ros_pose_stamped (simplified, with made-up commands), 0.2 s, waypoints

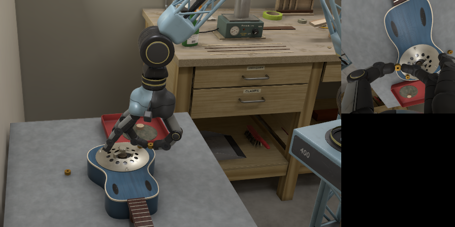R 545 -235 117, 0 0 -100, 82 -58 0, 12, tips 0 -20 157, 30 108 169, 0 16 160, -30 107 169. Camera 1017 730 780, -42 -78 -46, -89 45 7
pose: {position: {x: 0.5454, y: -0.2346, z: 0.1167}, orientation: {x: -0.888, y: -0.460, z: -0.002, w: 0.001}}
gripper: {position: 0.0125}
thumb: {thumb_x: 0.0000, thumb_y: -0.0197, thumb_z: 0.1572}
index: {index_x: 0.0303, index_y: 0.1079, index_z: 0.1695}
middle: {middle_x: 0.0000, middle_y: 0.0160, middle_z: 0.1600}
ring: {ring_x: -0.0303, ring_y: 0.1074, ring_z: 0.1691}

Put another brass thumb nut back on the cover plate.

pose: {position: {x: 0.5796, y: -0.2348, z: 0.1026}, orientation: {x: -0.784, y: -0.621, z: -0.003, w: -0.002}}
gripper: {position: 0.0000}
thumb: {thumb_x: 0.0000, thumb_y: -0.0180, thumb_z: 0.1565}
index: {index_x: 0.0303, index_y: 0.1080, index_z: 0.1694}
middle: {middle_x: 0.0000, middle_y: 0.0127, middle_z: 0.1586}
ring: {ring_x: -0.0303, ring_y: 0.1074, ring_z: 0.1690}
